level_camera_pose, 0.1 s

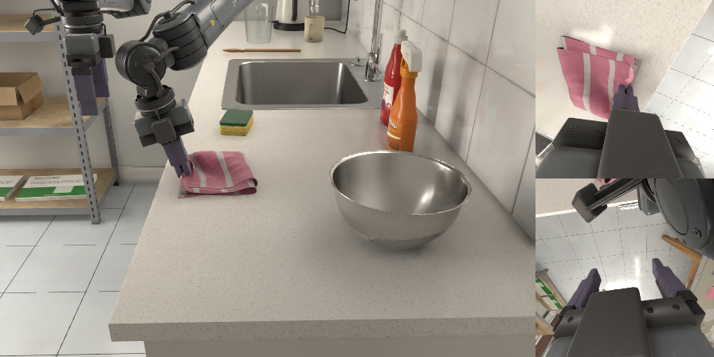R -317 291 878, 0 100 0, 9 0 -100, 94. L -159 410 833, 25 97 6, -96 26 -15, 3. Camera 444, 0 46 89, 100 0 0
R421573469500600500509500400094 L460603458525597506404526485003

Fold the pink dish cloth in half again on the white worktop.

L460602458525597506404526485001
